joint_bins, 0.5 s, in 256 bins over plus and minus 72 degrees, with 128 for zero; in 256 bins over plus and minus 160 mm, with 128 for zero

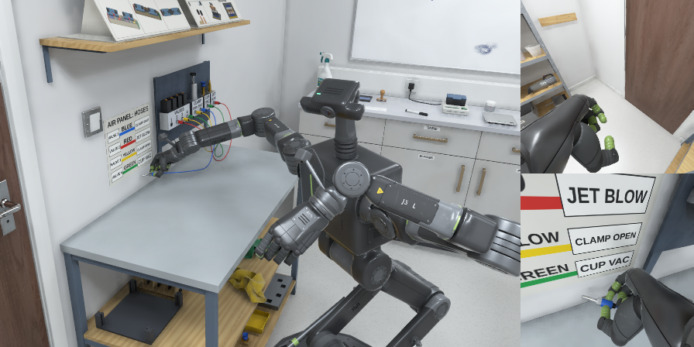R joints 76 102 -80 93 52 -47 110, 424 -710 49, 53 4 -85, 6 -100 -1, 2, tips 18 33 107, 18 56 108, 7 44 64, -10 41 57, -21 40 52. L joints -12 107 53 120 95 -68 77, 462 277 283, 18 -45 -88, -93 -36 0, 13, tips 17 -27 106, 17 -67 107, 6 -44 74, -10 -40 66, -22 -39 59. Torso joints 180. Base. Camera 870 947 792, -45 -80 -39, -88 48 4

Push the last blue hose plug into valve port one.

134 128 129 128 131 122 122 1 128 128 128 128 128 128 128 128 128 128 129 127 127 129 127 127 128 128 128 127 129 128 35 128 128 128 128 128 128 128 128 128 128 128 128 128 128 128 130 128 128 128
